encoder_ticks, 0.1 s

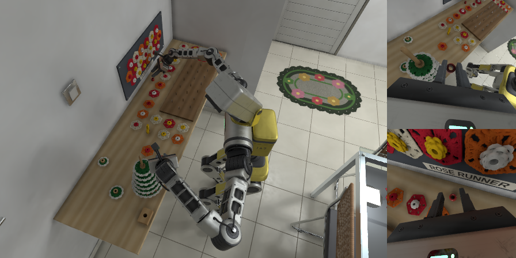R joints 86 65 -114 47 -28 38 -64, 576 -563 64, 68 19 -71, 27 -96 0, 37. L joints 144 77 -122 119 132 -64 149, 379 201 314, 24 -66 -71, -94 -34 0, 22. Torso joints 354. Base. Camera 225 714 1288, 3 -57 -82, -100 -9 3
3027,2793,748,2585,1726,2486,1317,37,3689,2926,663,3405,3554,1322,3738,22,354,0,0,2048

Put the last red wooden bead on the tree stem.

3016,2787,753,2577,1733,2485,1311,37,3689,2926,664,3405,3554,1322,3738,19,354,0,0,2048
